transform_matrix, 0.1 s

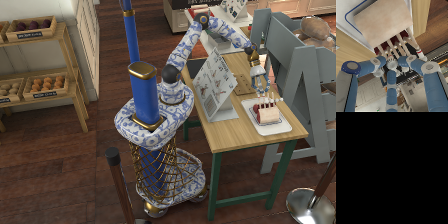R 368 -426 159, -32 -57 -76, -3 -79 61, 24, tips 0 -21 147, 17 10 146, -17 9 147. Base. Camera -966 -855 1182, 56 49 -66, 63 -78 -5
matrix: 0.947 -0.027 -0.320 0.368 -0.216 -0.792 -0.571 -0.426 -0.238 0.610 -0.756 0.159; gripper: 0.024; thumb: 0.000 -0.021 0.147; index: 0.017 0.010 0.146; middle: -0.017 0.009 0.147
base: 0.000 0.000 0.000

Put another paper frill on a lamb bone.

matrix: 0.949 -0.032 -0.314 0.376 -0.213 -0.797 -0.565 -0.411 -0.232 0.603 -0.763 0.174; gripper: 0.028; thumb: 0.000 -0.023 0.147; index: 0.019 0.011 0.146; middle: -0.020 0.011 0.147
